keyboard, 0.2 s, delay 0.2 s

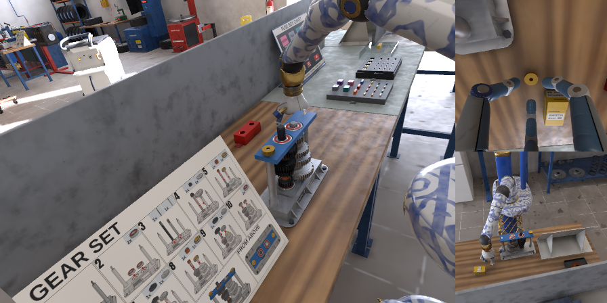R 151 500 834, 0 100 1, -27 -1 96, 43, tips 0 -29 146, 26 15 147, -25 15 146. Base. Camera 555, -9 54 84, 99 17 0

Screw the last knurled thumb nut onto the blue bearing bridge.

> f12 s1
